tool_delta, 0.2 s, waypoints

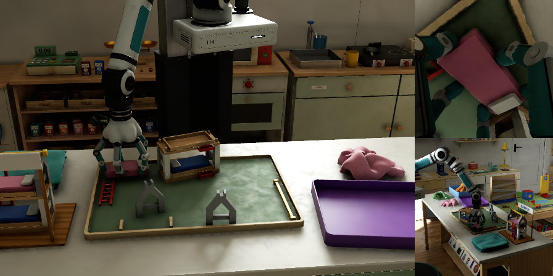R -234 661 1197, 0 100 0, 98 0 17, 100, tips 0 -60 146, 35 -12 145, 36 47 146, -33 43 146, -34 -11 145. Base. Camera 703, 0 43 90, 100 0 0

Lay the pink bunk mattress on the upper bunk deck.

R500500471500500500485t500506499i494503498m493493499r508492498l505501498
